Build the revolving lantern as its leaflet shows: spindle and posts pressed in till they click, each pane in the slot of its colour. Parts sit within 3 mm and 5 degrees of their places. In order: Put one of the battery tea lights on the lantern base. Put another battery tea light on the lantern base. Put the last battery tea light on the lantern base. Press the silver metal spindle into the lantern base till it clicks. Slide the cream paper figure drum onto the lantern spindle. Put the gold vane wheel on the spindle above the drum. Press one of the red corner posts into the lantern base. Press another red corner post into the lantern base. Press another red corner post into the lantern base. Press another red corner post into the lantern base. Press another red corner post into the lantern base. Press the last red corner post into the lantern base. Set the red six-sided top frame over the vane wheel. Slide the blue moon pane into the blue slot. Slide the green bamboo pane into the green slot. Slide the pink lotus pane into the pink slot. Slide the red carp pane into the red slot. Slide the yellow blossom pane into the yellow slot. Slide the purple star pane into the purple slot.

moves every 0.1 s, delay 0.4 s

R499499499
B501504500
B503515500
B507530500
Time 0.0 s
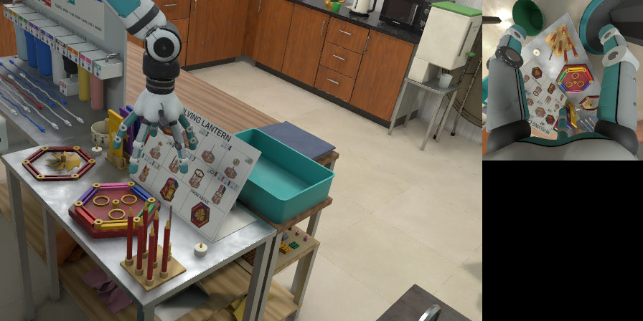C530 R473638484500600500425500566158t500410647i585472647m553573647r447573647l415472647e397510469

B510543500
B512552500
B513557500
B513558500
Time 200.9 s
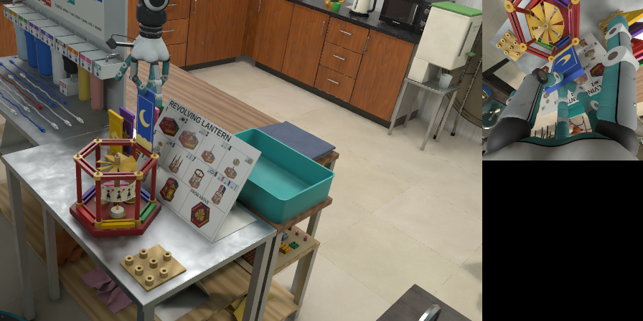C530 R456633557499600500571501571008t500488646i595469643m507510646r493510646l411471645e378516520

hold
R500503499
R500509499
R499518499
R499526499
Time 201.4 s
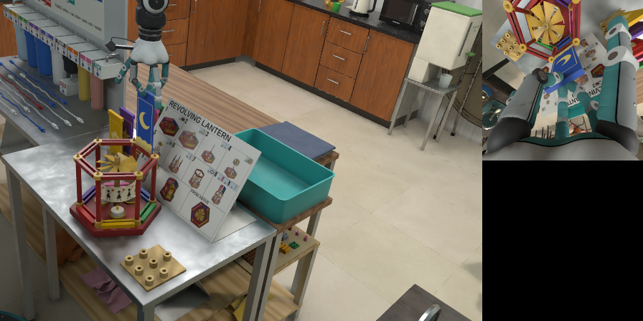C530 R456634557499600499571501570008t500488646i595469643m507510646r493510646l411471645e379517520

R499534500
R499540499
R499540499t500525481m493478485r507479486
R499537499
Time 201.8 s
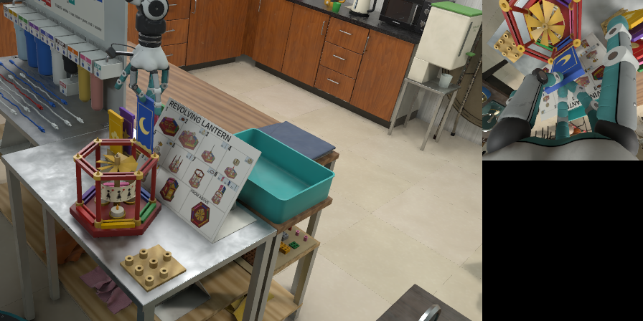C530 R456640557499600499571501570008t500488646i595469643m507510646r493510646l411471645e381518521

R499532499
R499527499
R500521499
R499516499
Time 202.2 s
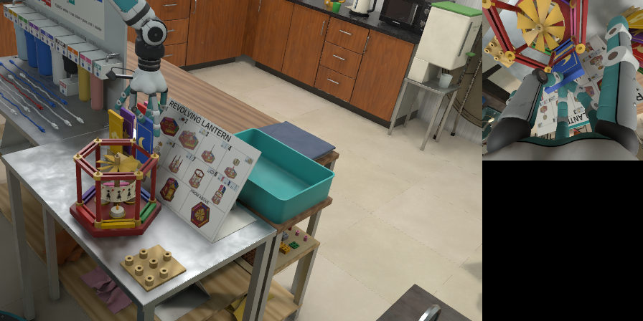C530 R456659557499600499571501570008t500488646i595469643m507510646r493510646l411471645e390526525

R499510499
R499505499
R499502499
R499501499
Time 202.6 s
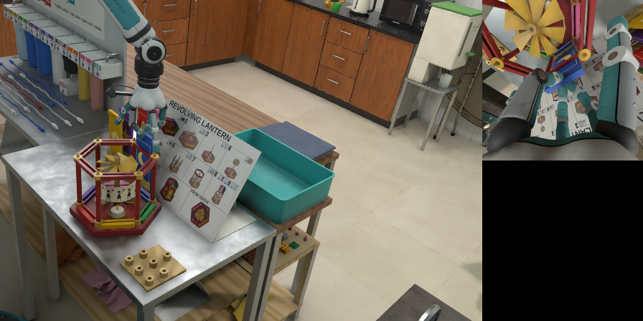C530 R456669557499600499571501570008t500488646i595469643m507510646r493510646l411471645e394531527

hold
hold
hold
R500500499
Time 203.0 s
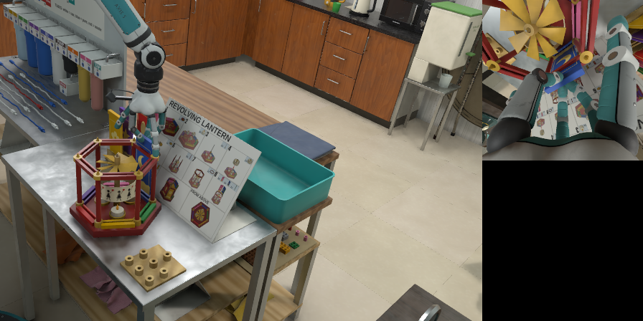C530 R456670557499600499571501570008t500488646i595469643m507510646r493510646l411471645e395532528

R500502500499501500500
R499504500
R499505500t500526481m494478486r506479486
R499505499
R500505499
R500505499
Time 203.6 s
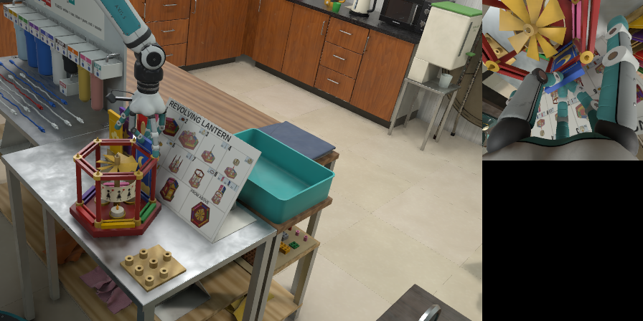C530 R456671557499600499572502570008t500488646i595469643m507509646r493510646l411471645e396532529

R499505499
R499504499
R499504499
hold
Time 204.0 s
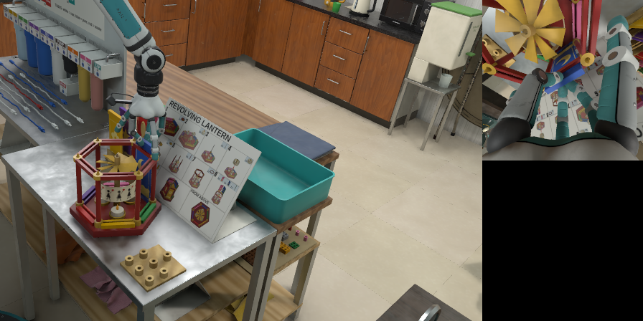C530 R456674557499600498572502570008t500488646i595469643m507509646r493510646l411471645e397534529

R500501499
hold
R499500499
hold
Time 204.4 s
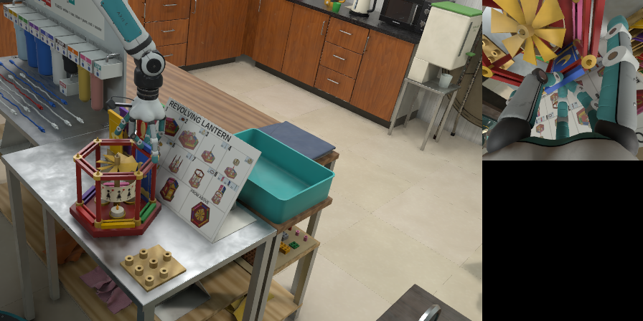C530 R456676557499600498572502570008t500488646i595469643m507509646r493510646l411471645e398535529

Rt500515490m495488493r504489493
Rt500501499m500499499r500499499
Rt500499500m501500500r499500500
Rm501500500r499500500
Rm501500500r499500500
Rt500500499m501501500r499501500
Rt500496500m503504500r497504500
Rt500493500i509497494m506507500r495507500l489496494
Rt500493500i513496491m507508500r496506500l487495492
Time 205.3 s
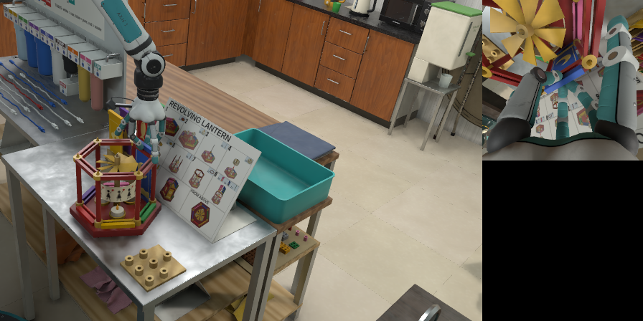C530 R456676557499600498572502570012t500485647i595469643m508511646r492511646l411471645e398535529

Rt500497500i511496491m506507501r497503501l487496492
Ri508497493m503504501r499501501l488496492
Ri507498494m499500501l491497493
Ri507498493m498498500l493498494
Rm498498500
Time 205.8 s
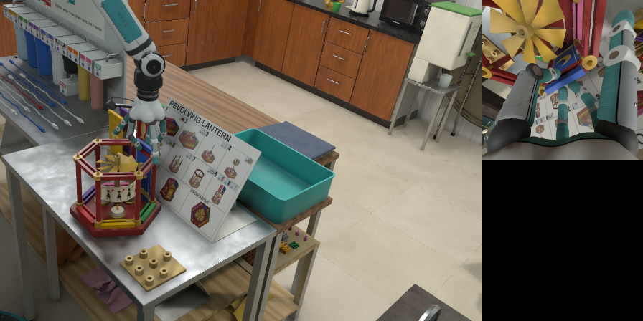C530 R456676557499600498572502570025t500479646i602467638m512516646r488516646l403468641e398535529

Rl498499498
Ri504499496l495498496
R499498499i504499496
hold
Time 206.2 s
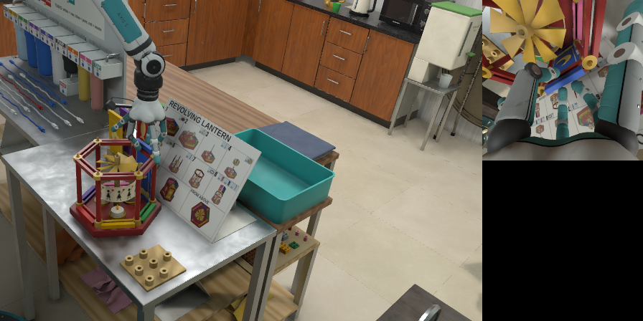C530 R456676557499600498572502570028t500479646i610465632m513518646r487518647l392465634e398535529

R500497499
R500494499
R500490501t500502500m498498500r501498500
R499486504t500504498i503499497m498497498r502497498l501500501
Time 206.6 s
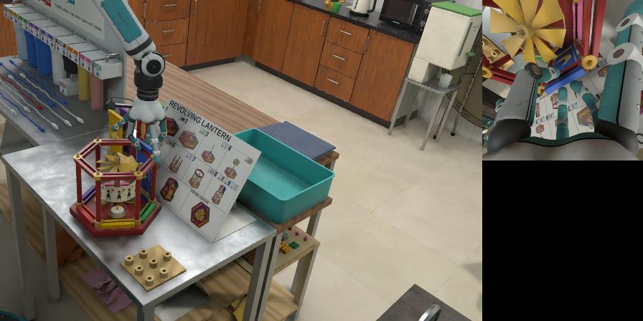C530 R456676557499600498572502570027t500479646i609465633m513518646r487518647l388464630e398535529

R501483510t500501500m500499500r500499500l499500500
R503482519501499500500t500501499m499499499r501499499
R504480529501498501500t500507497i501499499m496495497r504495497l502501502
R505477538502497502500t500512493i498500501m493491494r507490494l506502505
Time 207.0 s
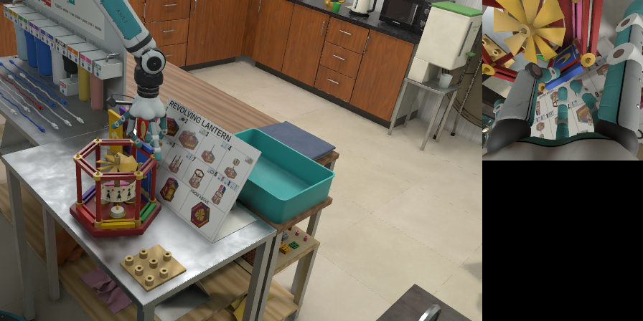C530 R456673557499600498572502570025t500480646i609465633m512517647r488517647l387463629e397534529

R507476543502497502500t500512494i496501504m493491495r507491495l507502506
R507476546502496502500t500493504i505498495m504505503r496505503l497499497
R507479548503496502500t500494504i506498495m502504503r498504503l494498495
R508482549503497502500t500490505i507498494m504506504r496507504l493498494
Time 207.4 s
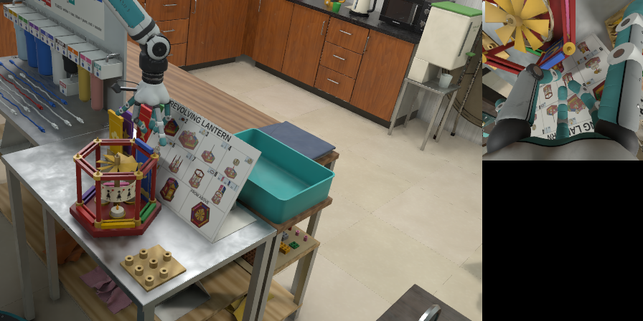C530 R459664569498600500570501572011t500488642i608465634m508511643r492511643l391465632e394533532

R507486550503496502500
R507491552504495502500t500497502l497499497
R506496552504495502500
R505501552504495502500
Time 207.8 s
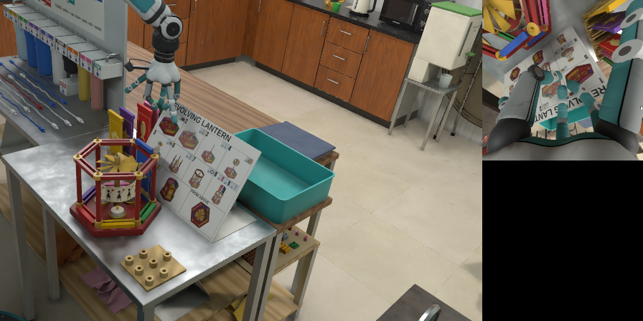C530 R463655590495600503566501575016t500484645i612464630m510513645r490513645l390464632e395538540

R504506550504496502500l498499498
R501510547504497502500
R497514543504498502500
R492518538504501503500l499500499
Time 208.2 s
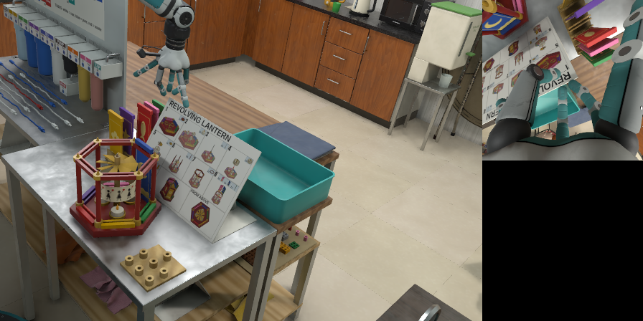C530 R466653613492599507560499580021t500481647i613463629m511515646r489515646l389464631e398551549

R486521531503505503500
R482522522503507503500
R481521514502508503500
R484517507501508502500
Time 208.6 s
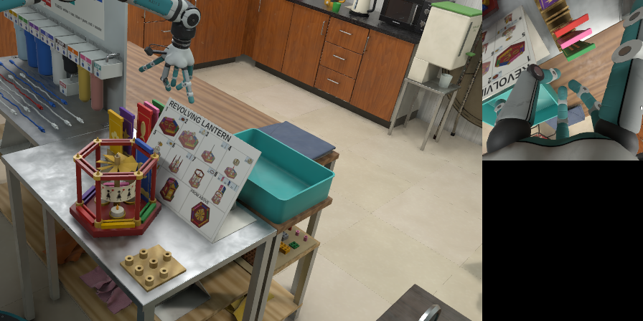C530 R466658630488599511558498582021t500481647i613463629m511515646r489515646l387463629e400567556

R487513502501507502500l498499498
R492507500501504501500
R496504499500502501500
Rl500500499
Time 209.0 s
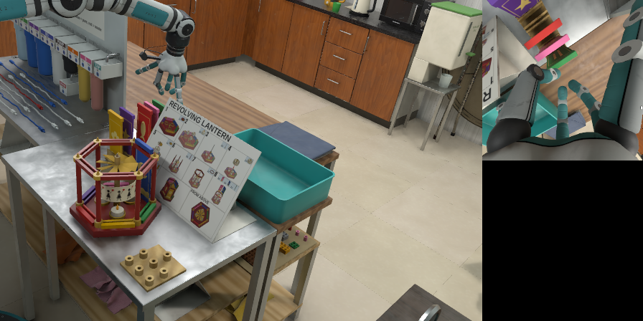C530 R459669640485598515567499574021t500481647i613463629m511515646r489515646l389464631e399578562

R499500499500501500500
Rl499500499
R499499498l498499498
hold
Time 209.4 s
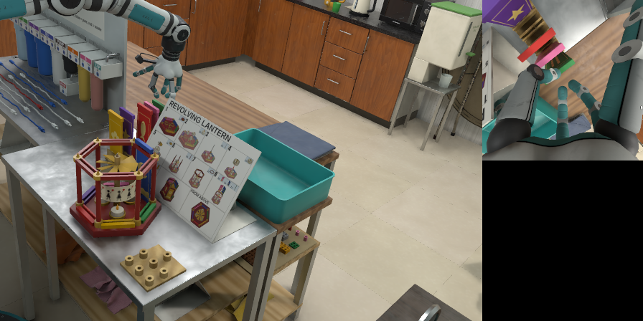C530 R456671641484597516570500571021t500481647i613463629m511515646r489515646l387463629e398577562

Rl497499497
hold
hold
R500498498
hold
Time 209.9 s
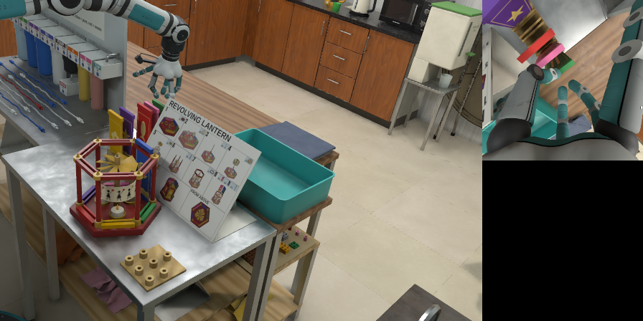C530 R456671641484597516571500571021t500481647i613463629m511515646r489515646l389464631e398577562

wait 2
R500502498
R500506498
R500511498
R500515499501501501500
R500515499
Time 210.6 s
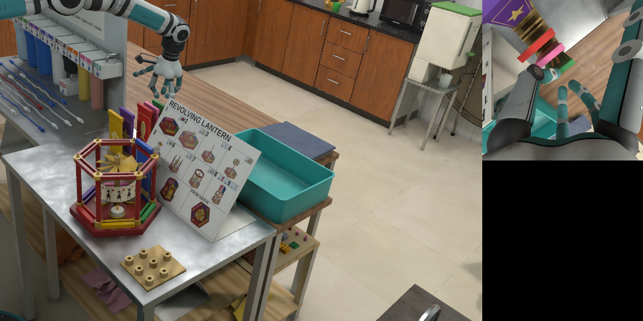C530 R457671641484597516571500571021t500481647i613463629m511515646r489515646l389464631e398577562

R500512499t500502500m499500501r501499501
R499508498t500505500m497497501r503497501
R499504498t500505500m497496500r503496500
Rt500505500m497495500r504495500
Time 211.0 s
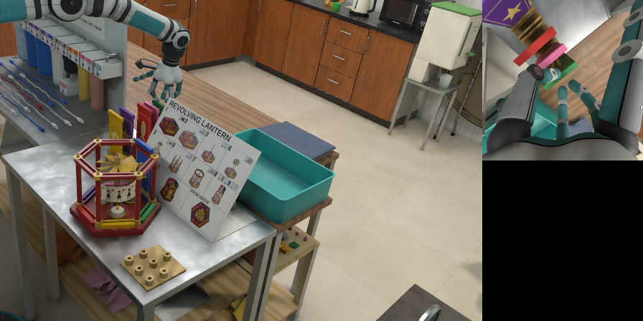C530 R457678641484597517571500570021t500481647i613463629m511515646r489515646l389464631e399582562

Rt500505500m497495500r504495500
Rt500501499m499499499r501498499
Rt500507496i499500501m496494496r503494496l499500499
Rt500513491i496501504m493490492r506490492l502501502
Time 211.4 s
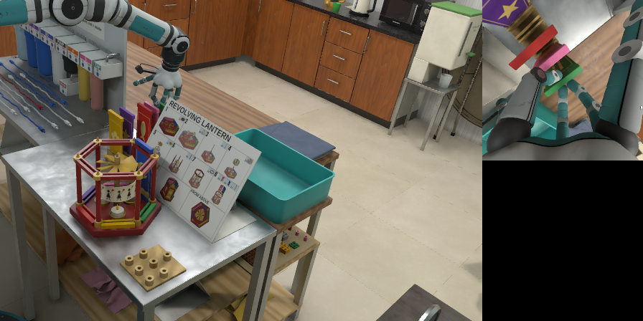C530 R457680641484597517571500570013t500486647i613463629m509512647r491512647l389464631e399584562

R500499499t500517489i493502506m492488491r508488491l505502505
Rt500516490i493502506l507502506
Ri494502505m493488492l507502505
R499498498t500518488i494502505m491486490r509486490l505502504
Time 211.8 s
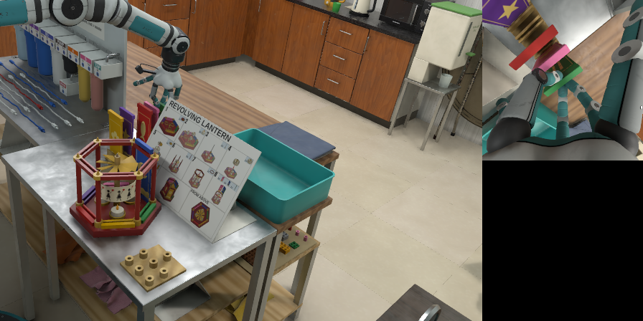C530 R457680641484597517571500570009t500487647i612464630m507511647r493510647l390464632e399584562

R499494498t500524482i494502505m488481485r512481485l504501503
R499489498t500525482m488480485l505502503
R500483498r512480484l502501501
R500479498l501500501
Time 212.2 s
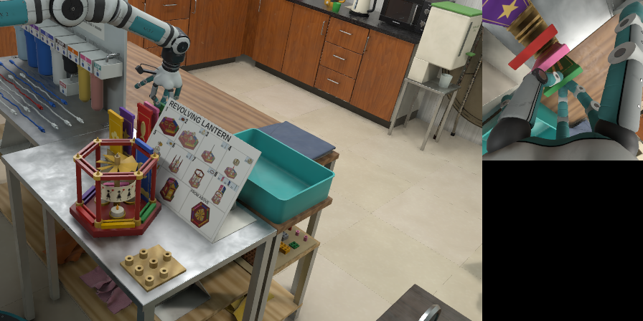C530 R457680641484597517571500570008t500488646i604466637m507510646r493510646l398467638e399584562

R500474499l504501502
R499469499
R499460498500498500500l502501501
R499452497500496499500r512480485l503501501
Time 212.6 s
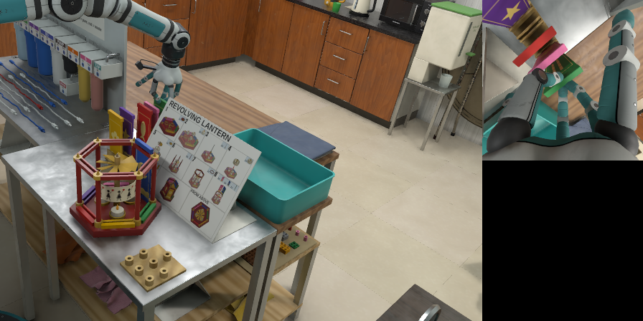C530 R457675641484597517571500570008t500488646i600467640m506510646r494510646l401468641e399581562

R498447496500494499500
R497445494501493499500l504501502
R496445491501491499500l504501502
R495446488501489498500
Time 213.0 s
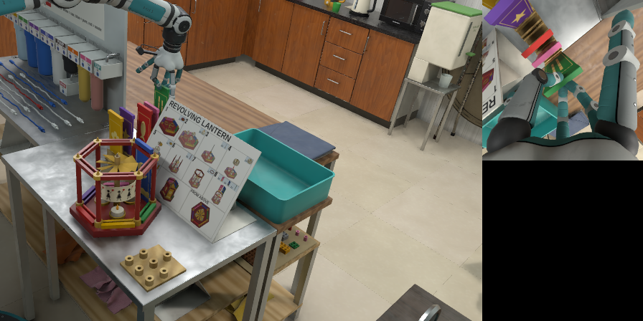C530 R457658640484597516569499572008t500488646i600467640m506510646r494510646l405469643e397569560

R494453485501488498500
R493460482501487498500
R492468479500486498500m489479484
R491474477500484498500
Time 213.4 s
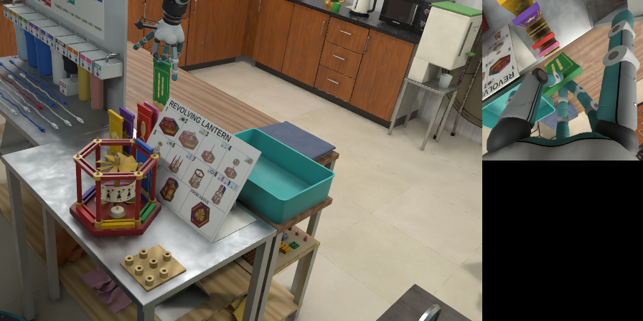C530 R455636638484597516559496580007t500488646i600467640m506510646r494510646l410471645e394555557

R489481473501483498500
R489487469501482498500
R489493467500481497500
R490498466499481497500r511480485
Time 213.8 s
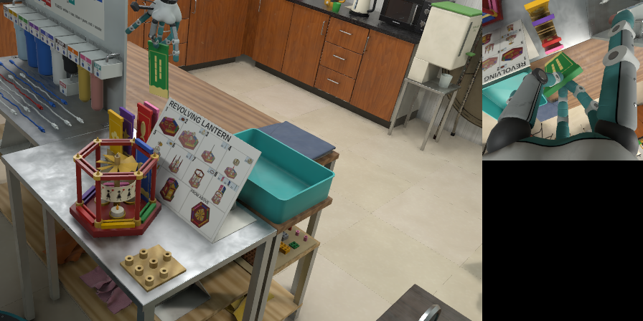C530 R452623631485598514544494590007t500488646i600467640m506510646r494510646l411471645e390545552

R491501465499481497500
R492502464499481498500
R496501463498481498500
R499500462497481498500
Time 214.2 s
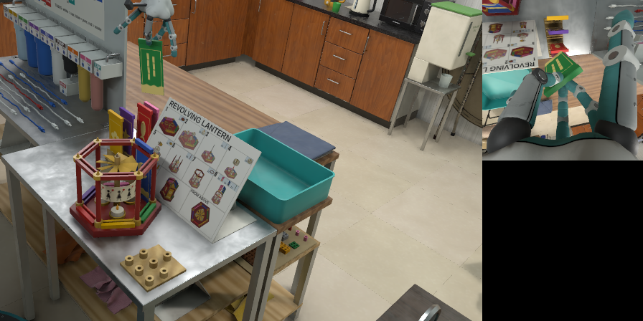C530 R447618617486598510515492599007t500488646i600467640m507510646r494510646l411471645e383530543

R503499460497481498500
R506498459497481498500
R510498458496481498500
R511498458496481498500m490479485r510479485
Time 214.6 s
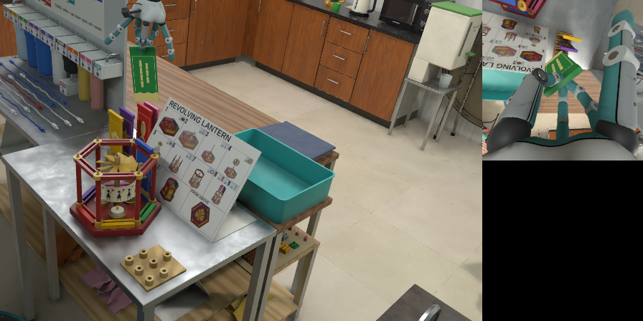C530 R444619601487599504486494599007t500488646i600467640m507510646r494510646l411471645e379523536

R511500459496481499500
R511500460496482500500
R511502460496481500500
R511503460496481500500
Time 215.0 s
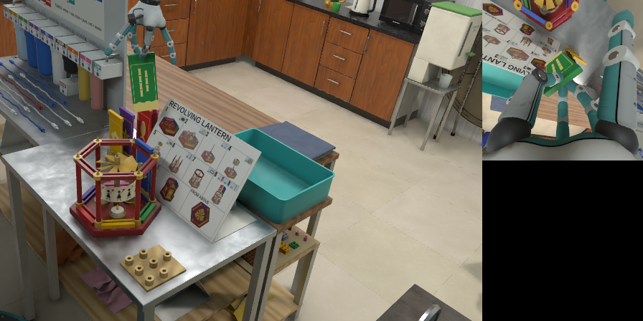C530 R447619584490599496459499591007t500488646i600467640m507510646r494510646l411471645e377519530

R511503461497481500500
R511504461497481501500
R511505461497481502500
R512505462497482502500
